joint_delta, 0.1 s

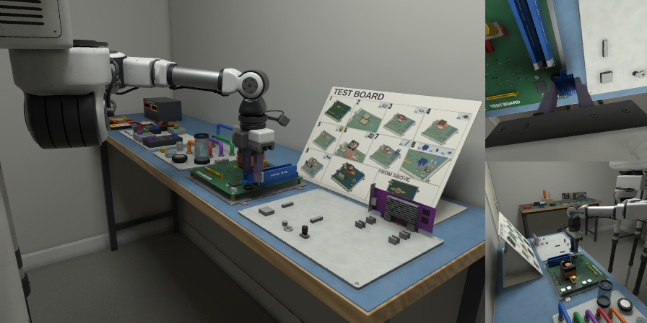R joints -71 98 91 121 84 85 129, 650 74 62, 0 0 -100, 2 -100 0, 33. Torso joints 648. Base. Camera 147 -606 353, 55 79 -29, 82 -57 1

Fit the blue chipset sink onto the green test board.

R444497504491504502573490 B500500500
